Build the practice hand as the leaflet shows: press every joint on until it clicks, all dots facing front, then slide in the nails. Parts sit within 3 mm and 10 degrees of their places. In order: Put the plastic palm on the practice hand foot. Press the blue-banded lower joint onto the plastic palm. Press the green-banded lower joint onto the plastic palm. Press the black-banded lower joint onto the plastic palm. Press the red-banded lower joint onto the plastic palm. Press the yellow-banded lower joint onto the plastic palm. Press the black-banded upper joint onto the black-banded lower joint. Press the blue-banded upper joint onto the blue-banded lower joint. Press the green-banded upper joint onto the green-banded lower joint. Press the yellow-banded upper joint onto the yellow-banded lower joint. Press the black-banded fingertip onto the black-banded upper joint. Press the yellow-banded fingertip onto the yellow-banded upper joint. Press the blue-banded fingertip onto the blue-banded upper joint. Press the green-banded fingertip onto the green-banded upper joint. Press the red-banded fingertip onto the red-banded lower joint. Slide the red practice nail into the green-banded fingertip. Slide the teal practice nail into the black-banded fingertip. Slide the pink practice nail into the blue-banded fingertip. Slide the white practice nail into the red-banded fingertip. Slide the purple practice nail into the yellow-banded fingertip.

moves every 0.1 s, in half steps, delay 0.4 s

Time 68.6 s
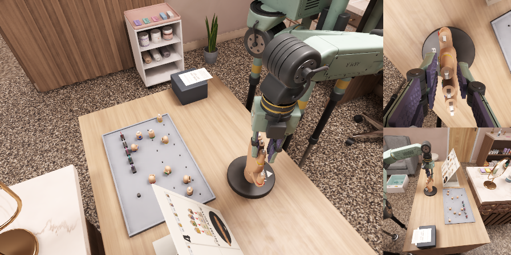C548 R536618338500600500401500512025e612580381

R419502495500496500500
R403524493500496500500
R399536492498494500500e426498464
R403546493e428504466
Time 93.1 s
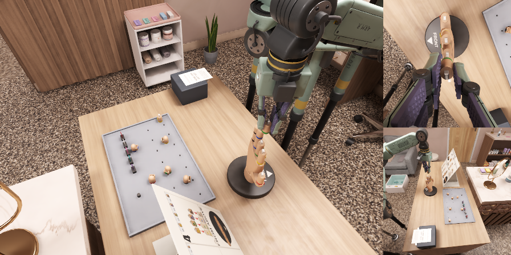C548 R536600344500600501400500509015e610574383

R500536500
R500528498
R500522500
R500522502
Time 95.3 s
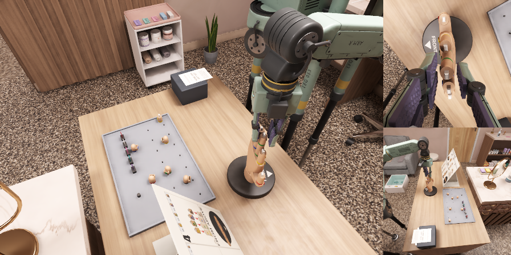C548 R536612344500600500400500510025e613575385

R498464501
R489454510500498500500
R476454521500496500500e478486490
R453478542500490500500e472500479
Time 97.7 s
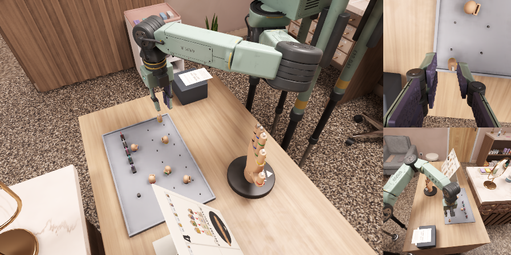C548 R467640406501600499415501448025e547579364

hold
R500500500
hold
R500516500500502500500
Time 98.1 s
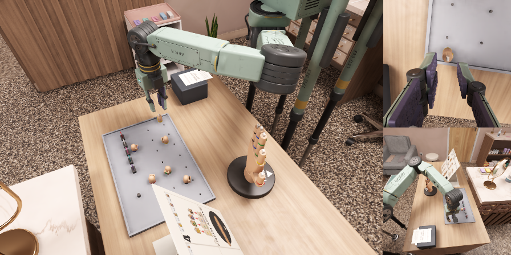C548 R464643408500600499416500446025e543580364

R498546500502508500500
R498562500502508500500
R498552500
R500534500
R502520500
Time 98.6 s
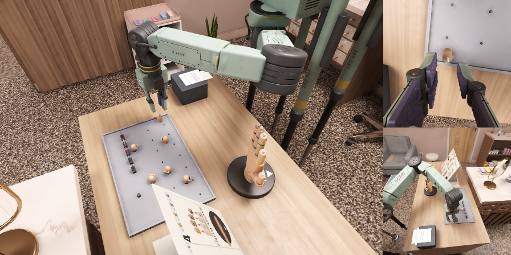C548 R464645408500600499415500447025e543582364

R500510500
hold
R500500500
R500500500500500500475
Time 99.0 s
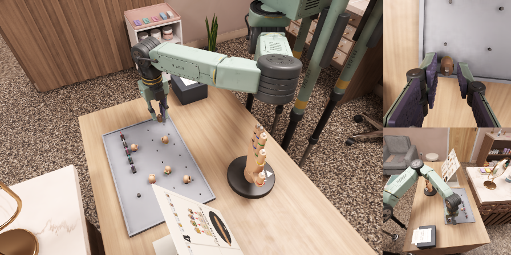C548 R464655408500600500414500449025e542586363

hold
R500500500
hold
hold
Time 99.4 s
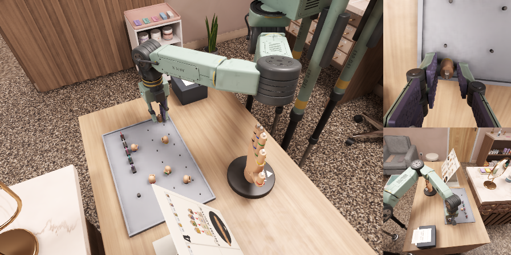C548 R464656408500600500414500449025e542587363

hold
hold
hold
R502480499
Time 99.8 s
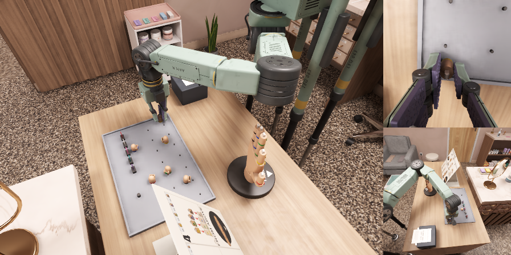C548 R464656408500600500414500449015e542587363

R506460493500496500500
R525438475500480500500
R546430455500462500500
R564430437500442500500
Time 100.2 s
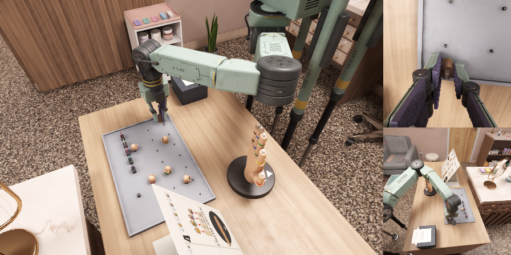C548 R464654408500600500414500449015e543586363

R573440429500430498500
R576448426502422499500e604480511
R578448422500418498500e600500510
R578448424500414498500e594494519
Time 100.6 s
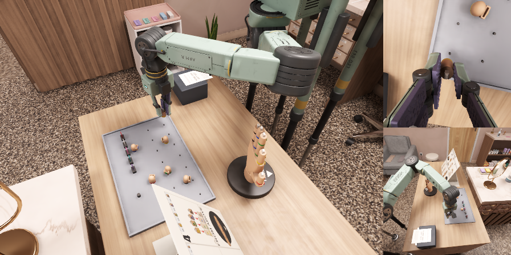C548 R472641400499600500428499430015e556579364

R576448426500412498500
R576446426500408498500
R576446424500408498500e575488530
R576448426499408498500e565496528
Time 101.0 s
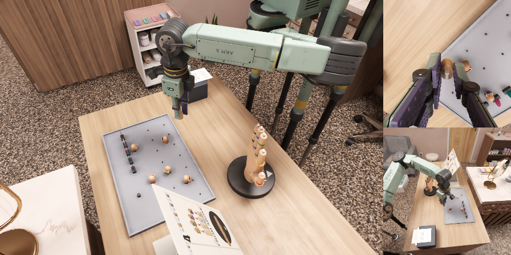C548 R488630384499600500478500402015e577576366

R574450425500408498500e558502524
R576448426500410498500e549498526
R578448424500412498500e545494527
R576448424499416498500e537488527
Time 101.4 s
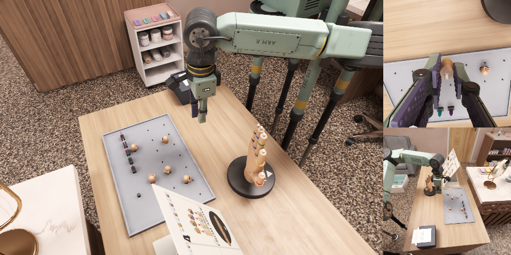C548 R504619369499600501543501410015e594573374

R573448427499420498500e527488523
R576452426499424498500e523498516
R572464431498434500500e519498515
R554488447498454500500
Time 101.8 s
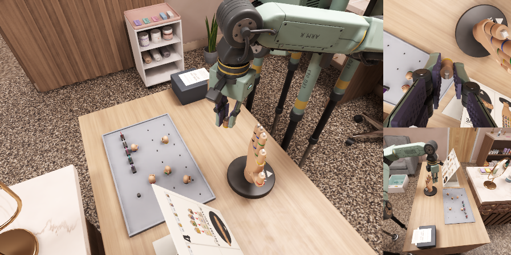C548 R518610356499600501584501446015e601572378

R533510465499472498500
R517514481500486498500
hold
hold
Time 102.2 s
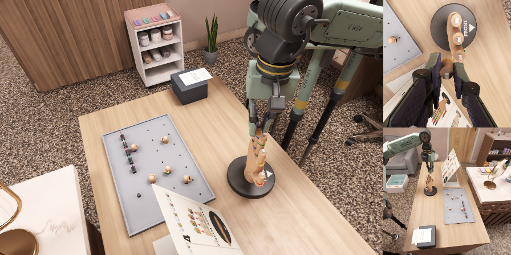C548 R534601340499600500600501497015e608571383

hold
R498520500498498500500
R500536498498494501500
R500542498
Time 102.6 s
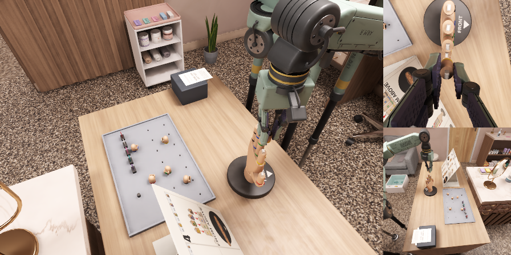C548 R536602338500600501600500503015e608571383

R500536500
R500528500
R500522500
R502522500
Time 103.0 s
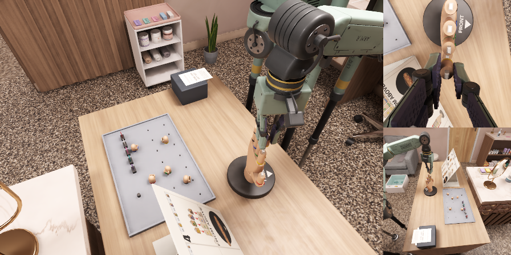C548 R536608338500600499600500506015e610574383

R500526500
R500526500
hold
R500506500
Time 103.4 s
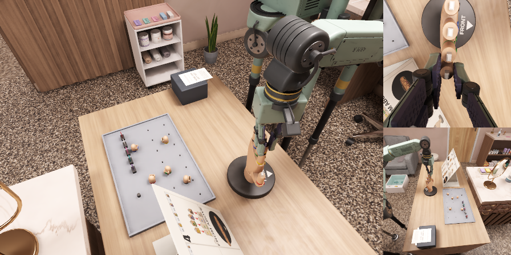C548 R536613338499600499600501505015e611576383

R500496500
hold
R500494500
hold
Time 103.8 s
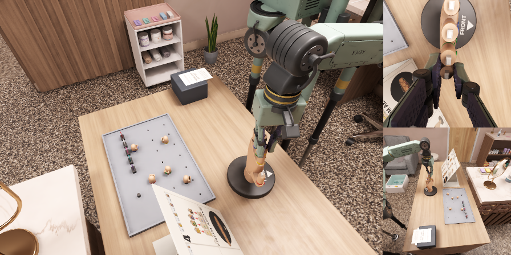C548 R536614338499600499600501506015e612577383

hold
R500498500
R500500500500500500510
hold
hold
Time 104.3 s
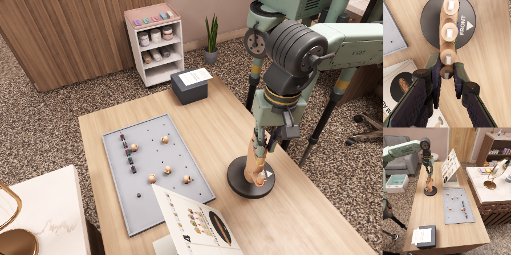C548 R536614338500600500600500505015e611577383

hold
hold
R500494500
R500486500
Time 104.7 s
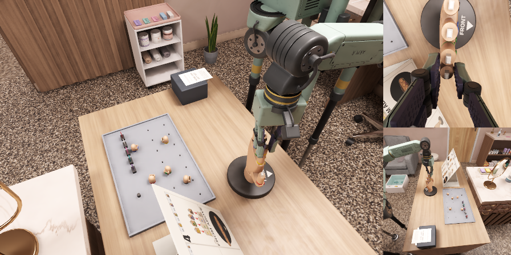C548 R536614338500600500600500505024e611576383

R500474500
R496464501
R483452502500502500500
R466450506500506500504
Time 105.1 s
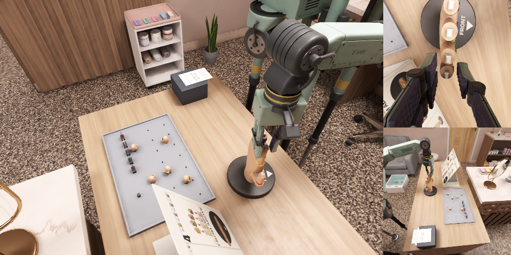C548 R536613338500600500600500505025e611576383

R432470508500510500500
R402500513500516498500
R387524516500520498500
R387536516500520500500
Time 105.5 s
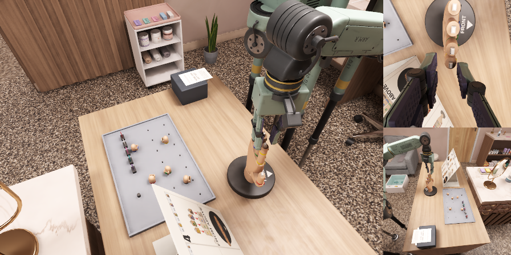C548 R533604338499600500600501504026e607571382

R394550514500520502500
R400564513498518501500
R411582511498516501500
R430592510500510502500
